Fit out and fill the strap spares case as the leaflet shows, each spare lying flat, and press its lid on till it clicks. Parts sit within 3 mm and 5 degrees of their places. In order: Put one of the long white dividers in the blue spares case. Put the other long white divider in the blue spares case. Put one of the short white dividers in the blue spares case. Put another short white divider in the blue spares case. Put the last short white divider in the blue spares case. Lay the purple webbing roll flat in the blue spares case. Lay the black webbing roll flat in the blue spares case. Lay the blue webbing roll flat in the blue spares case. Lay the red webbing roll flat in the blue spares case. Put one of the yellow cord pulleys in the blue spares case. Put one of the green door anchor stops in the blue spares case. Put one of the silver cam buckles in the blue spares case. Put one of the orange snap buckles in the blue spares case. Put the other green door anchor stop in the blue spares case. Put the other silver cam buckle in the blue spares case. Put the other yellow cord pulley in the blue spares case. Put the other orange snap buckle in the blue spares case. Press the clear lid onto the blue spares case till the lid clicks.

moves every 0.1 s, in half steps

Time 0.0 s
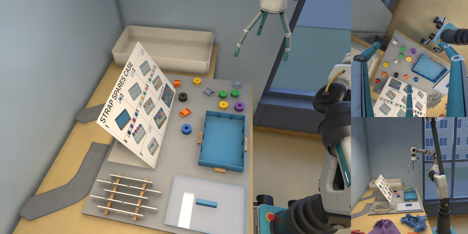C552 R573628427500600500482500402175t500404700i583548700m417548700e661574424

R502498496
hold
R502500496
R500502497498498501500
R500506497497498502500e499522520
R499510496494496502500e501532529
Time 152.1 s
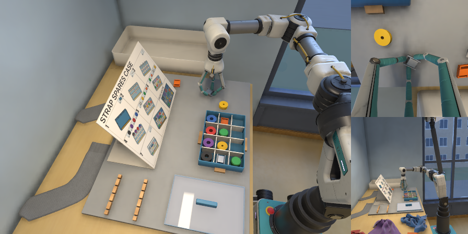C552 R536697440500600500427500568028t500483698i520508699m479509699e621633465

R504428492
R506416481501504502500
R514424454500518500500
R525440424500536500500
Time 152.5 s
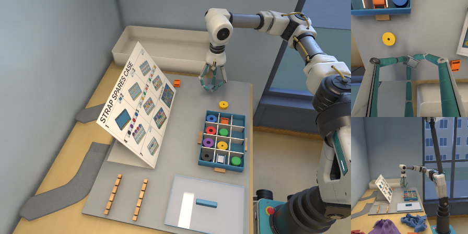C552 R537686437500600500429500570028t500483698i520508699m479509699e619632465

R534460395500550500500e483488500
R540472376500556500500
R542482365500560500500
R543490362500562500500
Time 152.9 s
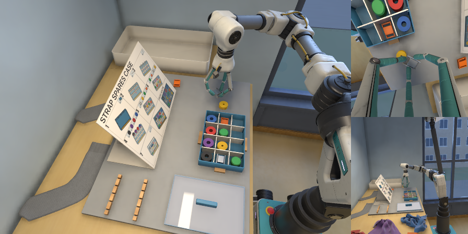C552 R542681420499600501451499587028t500483698i520508699m479509699e615630465

R544496361499562498500
R543498362499562498500
R544502361497562500500e422494486
R543506362498562501500e415488484
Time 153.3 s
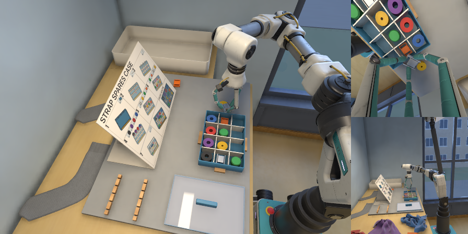C552 R548681398500600501483499598028t500483698i520508699m479509699e603630463

R543508367498562501500
R542510375500558500500
R533516404499544498500
R522522433499530498500
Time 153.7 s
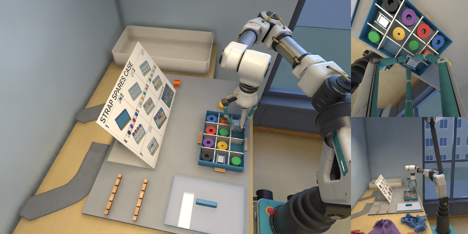C552 R554683379499600501513499599028t500483698i520508699m479509699e586627458

R512518465
hold
hold
hold
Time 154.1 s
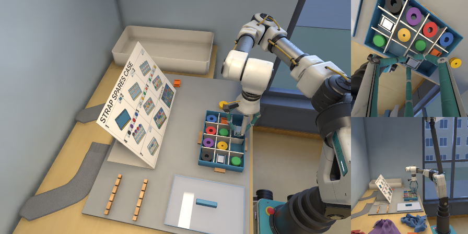C552 R556685375500600501520499598028t500483698i520508699m479509699e582628457

hold
hold
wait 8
R502510496500504500500
R503520498500506500500
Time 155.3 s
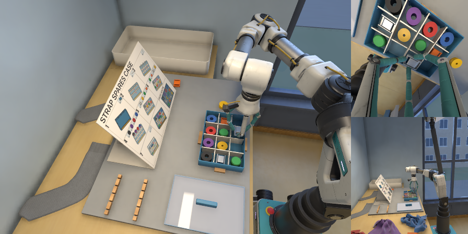C552 R556686375500600500521500598028t500483698i520508699m479509699e582628457

R503520498t500497500i495501499m506500499
R503512498t500492501i500504500m500503500
Rt500490502i503505501m497505501
Ri504504501m496504501
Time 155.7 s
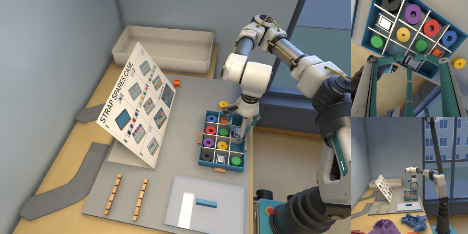C552 R556688375500600500523500597038t500474699i522512700m477513699e582629457

Ri503503500m497503500
R502496499t500498500i502502500
R497484507500506500500t500495500i504503500m496503500
R495472521500514500500t500495500
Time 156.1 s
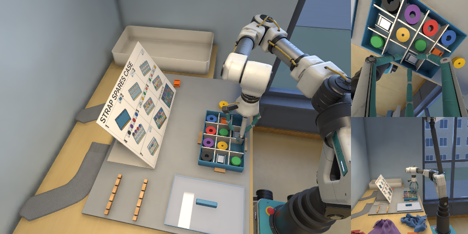C552 R556687375500600500524500597048t500470700i526516700m474516699e583629457

R486468554500530500500i503501500m497501500
R480472587500548500500m499500500
R474480613500562500500
R472488627500568500500
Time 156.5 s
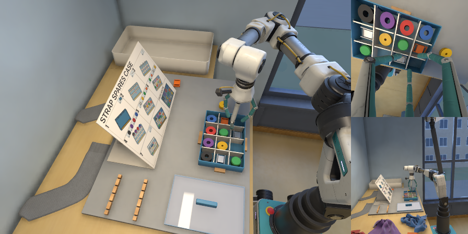C552 R552683389500600500548500588052t500468700i528516700m472516699e595629462

R470496631501572502500
R469502629501574502500
R471508623503574500500
R475516608503568500500
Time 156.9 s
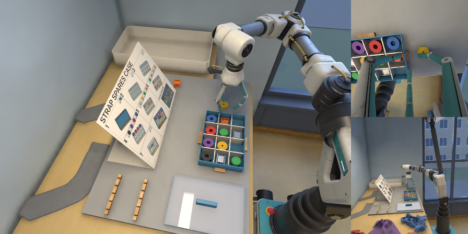C552 R547684409500600499578500562052t500468700i528516700m472516699e612631465

R482526579503548500500
R490532549
R496526522
hold
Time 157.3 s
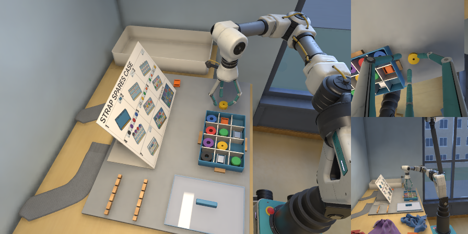C552 R545689418500600500587500549052t500468700i528516700m472516699e619632465

R500506500
hold
hold
hold
R500512497
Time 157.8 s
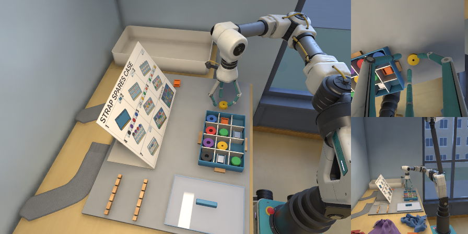C552 R545690418500600500587500549052t500468700i528516700m472516699e619632465

R500528497
R500538497
R500536497t500503500i497499500m502499500
R500528497t500509500i492496500m507496500
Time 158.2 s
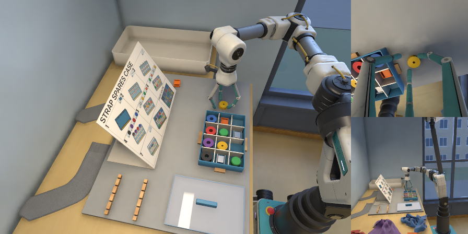C552 R545695418500600500587500549051t500468700i528516700m472516699e619633465

Rt500502500i498499500m502499500
R503508498t500506498i492495498m508496498
Rt500505498i491495497m509495498
Rt500507499m509495498
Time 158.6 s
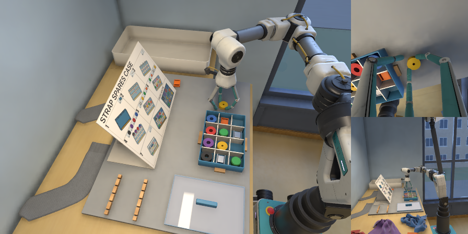C552 R545697418500600500587500549037t500477698i523511699m476512699e620633465

Ri491497498
Rt500501500
R500498497
hold
R500494497
R500478497
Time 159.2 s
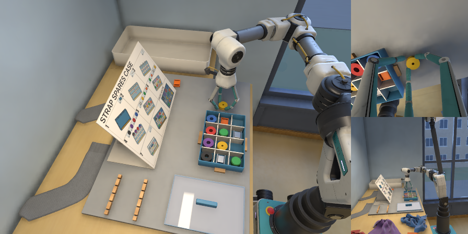C552 R545697418500600500587500549034t500480698i523510699m477510699e620633465

R500458497
R503436493
R505422487e491480501
R515424465e484482499
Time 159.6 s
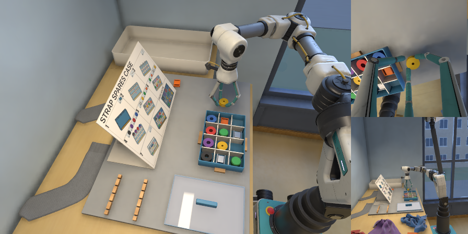C552 R545689417500600500587500549034t500480698i523510699m476510699e619632465

R525434438
R537456413
R544474396
R547492389
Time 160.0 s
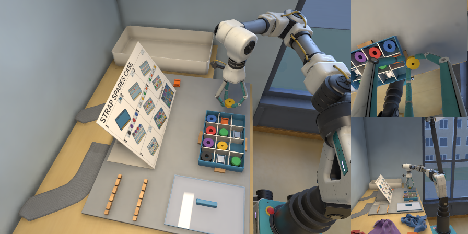C552 R550681406499600500587500549034t500480698i523510699m476510699e613629464

R543504394
R535516417
R524524444
R514520468
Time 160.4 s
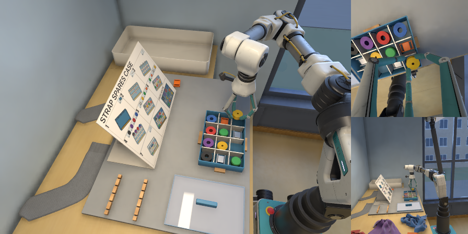C552 R555683392500600501587500549034t500480698i523510699m476510699e603629463

hold
hold
hold
hold
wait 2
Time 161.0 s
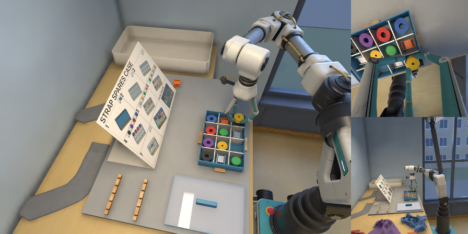C552 R556685390500600500587500549034t500480698i523510699m476510699e602630463

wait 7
R502506499
R502514499
R503522498
R503520498e517502503
